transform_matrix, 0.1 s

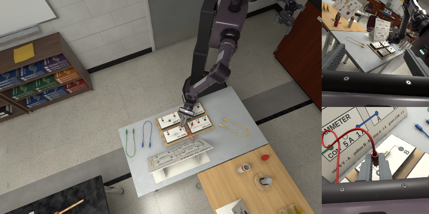R -83 -713 122, -9 -86 -50, -100 10 1, 11. L 403 102 391, -21 -97 -7, -89 16 43, 110. Base. Camera 28 -1175 1437, -21 38 -90, 94 32 -8
right matrix: -0.044 -0.995 -0.087 -0.083 -0.503 0.098 -0.859 -0.713 0.863 0.006 -0.505 0.122; gripper: 0.011
left matrix: 0.406 -0.888 -0.214 0.403 -0.155 0.164 -0.974 0.102 0.901 0.429 -0.071 0.391; gripper: 0.110
base: 0.000 0.000 0.000

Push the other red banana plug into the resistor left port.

right matrix: -0.001 -1.000 -0.015 -0.088 -0.421 0.014 -0.907 -0.715 0.907 0.006 -0.421 0.104; gripper: 0.000
left matrix: 0.406 -0.888 -0.214 0.403 -0.155 0.164 -0.974 0.102 0.900 0.429 -0.071 0.391
